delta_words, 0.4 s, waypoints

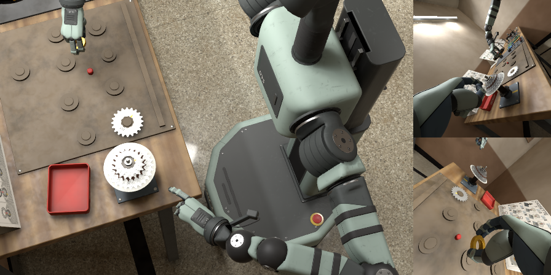R -309 1484 859, 0 100 0, -11 0 -99, 31, tips 13 17 105, 19 58 105, 5 63 106, -8 36 47. L -31 1455 400, -38 88 29, 70 48 -54, 0, tips 27 -65 79, 24 -93 102, 4 -34 54, -8 -32 49. Base. Camera 2453, 1 93 37, 100 -1 0

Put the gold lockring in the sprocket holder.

R left 21 down 60 away 51 cw 13 close 15t500508499i500499500m500493498r500500500 L right 0t501499500i500500500m500500500r500500501 B500500500
